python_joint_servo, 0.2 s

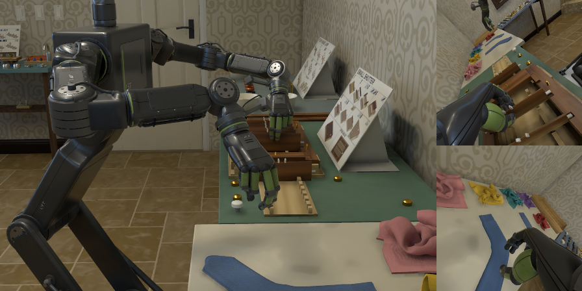R joints 74 64 -75 100 -133 82 -103, 537 -399 155, 0 0 -100, 77 -64 0, 32, tips 15 24 124, 24 70 125, 6 70 125, -10 40 67, -21 39 59. L joints 55 66 -63 90 111 -66 -62, 450 301 82, -4 -3 -100, -26 97 -2, 4, tips 14 -38 124, 23 -57 125, 6 -57 125, -10 -43 56, -22 -42 51. Torso joints 436. Base. Camera 737 -1396 588, -26 92 -30, 96 27 -2
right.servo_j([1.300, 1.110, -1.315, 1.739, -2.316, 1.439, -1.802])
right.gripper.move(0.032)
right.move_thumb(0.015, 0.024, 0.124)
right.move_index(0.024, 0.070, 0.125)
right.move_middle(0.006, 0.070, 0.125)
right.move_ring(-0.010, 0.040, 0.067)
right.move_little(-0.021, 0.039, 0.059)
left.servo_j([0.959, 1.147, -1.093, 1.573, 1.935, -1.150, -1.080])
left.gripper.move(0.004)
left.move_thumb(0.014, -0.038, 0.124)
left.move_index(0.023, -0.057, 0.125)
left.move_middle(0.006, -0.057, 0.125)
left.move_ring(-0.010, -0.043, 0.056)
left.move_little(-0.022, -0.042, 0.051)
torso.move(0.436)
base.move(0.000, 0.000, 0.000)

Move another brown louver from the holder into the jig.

left.servo_j([0.952, 1.148, -1.094, 1.576, 1.934, -1.142, -1.083])
left.gripper.move(0.000)
left.move_thumb(0.015, -0.052, 0.119)
left.move_index(0.022, -0.050, 0.122)
left.move_middle(0.005, -0.049, 0.121)
left.move_little(-0.021, -0.042, 0.051)
